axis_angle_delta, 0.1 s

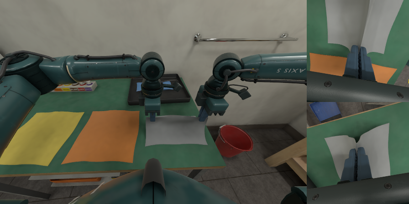R 381 -195 80, -1 1 -100, -100 -1 1, 2. L 380 3 82, -1 0 -100, -100 -1 1, 2. Base. Head 0 41. Camera 113 0 399, 75 0 -66, 0 -100 0

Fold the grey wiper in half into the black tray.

right position: 0.2 0.0 2.8; rotation: -0.47 0.88 -0.08 0.2; gripper: 0.0
left position: 0.0 0.0 2.7; rotation: 0.71 0.68 -0.21 0.1; gripper: 0.0
base: 0.0 0.0 0.0
head: 0.1 0.0
